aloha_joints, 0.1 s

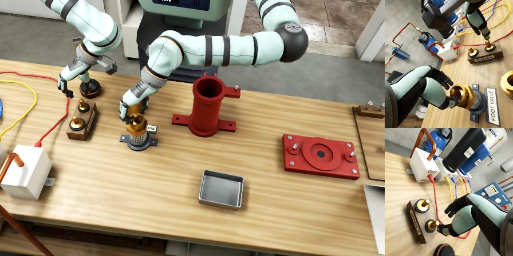R joints 124 62 -112 121 -135 109 -70, 492 -224 110, 0 0 -100, 45 -89 0, 29, tips 13 18 105, 18 60 105, 4 60 105. L joints 100 40 -74 98 88 -70 62, 549 -47 127, 0 0 -100, -73 68 0, 29, tips 13 -19 104, 18 -60 105, 3 -60 105. Torso joints 157. Base. Camera 1055 132 803, -59 -3 -81, -14 99 7
[1.748, 0.703, -1.292, 1.711, 1.529, -1.219, 1.082, 0.36, 0.013, -0.019, 0.104, 0.018, -0.060, 0.105, 0.003, -0.060, 0.105, 2.163, 1.074, -1.958, 2.110, -2.363, 1.899, -1.223, 0.36, 0.013, 0.018, 0.105, 0.018, 0.060, 0.105, 0.004, 0.060, 0.105, 0.157, 0.000, 0.000, 0.000]

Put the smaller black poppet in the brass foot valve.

[1.739, 0.700, -1.296, 1.715, 1.513, -1.213, 1.087, 0.36, 0.013, -0.018, 0.104, 0.018, -0.060, 0.105, 0.003, -0.060, 0.105, 2.163, 1.074, -1.958, 2.110, -2.363, 1.899, -1.223, 0.37, 0.013, 0.018, 0.105, 0.018, 0.060, 0.105, 0.003, 0.060, 0.105, 0.157, 0.000, 0.000, 0.000]
